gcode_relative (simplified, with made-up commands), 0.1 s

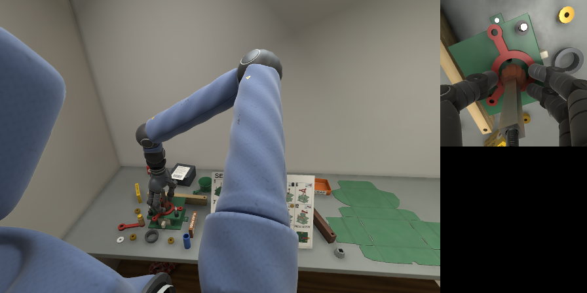R 620 134 106, 0 0 -100, -95 31 0, 39, tips 0 -32 176, 15 30 178, -15 30 178. Base. Camera 10 -239 798, 84 16 -51, 19 -98 -1

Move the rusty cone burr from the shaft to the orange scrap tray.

G91 G1 X0.0 Y0.0 Z-2.5 A0.0 B0.0 C0.0 S38.8
